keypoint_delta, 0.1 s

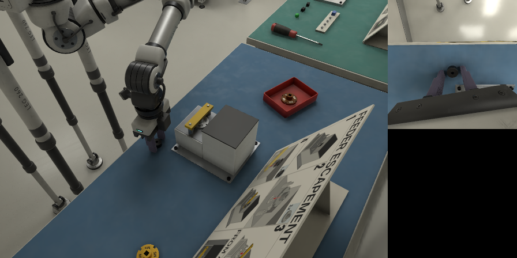R -137 643 519, -1 100 0, 41 0 91, 38. Camera 660, -4 75 66, 100 5 0

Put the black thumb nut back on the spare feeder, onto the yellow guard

R500500500511500523490500478
